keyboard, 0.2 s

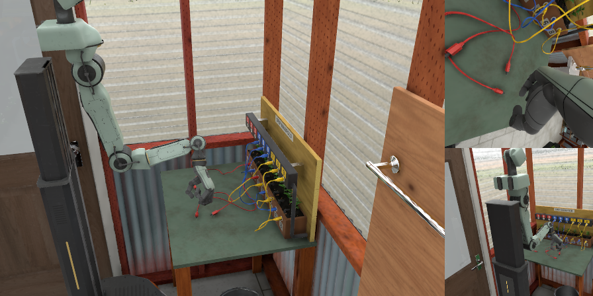R -150 1030 1514, -55 79 -28, 81 41 -43, 14, tips 22 33 128, 23 80 130, 8 52 89, -13 48 80. Base. Camera 1121, -1 45 89, 100 2 0

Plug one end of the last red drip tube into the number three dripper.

> d3 f3 w1 i2 q11 j9
